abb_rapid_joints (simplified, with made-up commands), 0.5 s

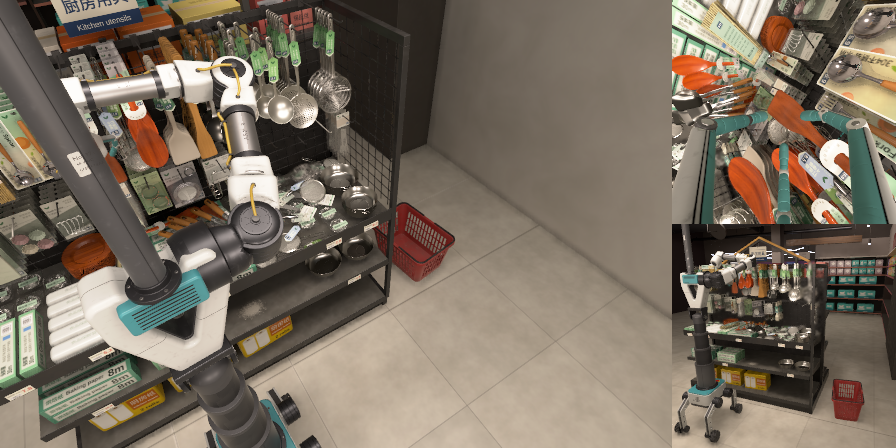R joints 114 25 -85 109 -110 96 -94, 560 3 1291, 70 -6 -71, 71 -6 71, 58, tips 0 -35 200, 31 17 200, -31 17 200. Torso joints 452. Base. Camera -534 -51 1910, 60 -37 -71, -56 -82 -5
MoveAbsJ [113.7,24.7,-84.5,109.4,-110.0,96.3,-93.7], v10, fine, tool0;
g_MoveTo 57.8;
Set_thumb [0.0,-35.2,199.5];
Set_index [30.7,17.4,199.7];
Set_middle [-30.7,17.4,199.7];
Set_torso [452.4];
Set_base [0.0,0.0,0.0];

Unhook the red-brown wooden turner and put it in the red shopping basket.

MoveAbsJ [111.4,24.7,-86.3,102.6,-113.4,91.7,-99.4], v150, fine, tool0;
g_MoveTo 58.2;
Set_thumb [0.0,-35.4,199.5];
Set_index [30.9,17.7,199.7];
Set_middle [-30.9,17.7,199.7];
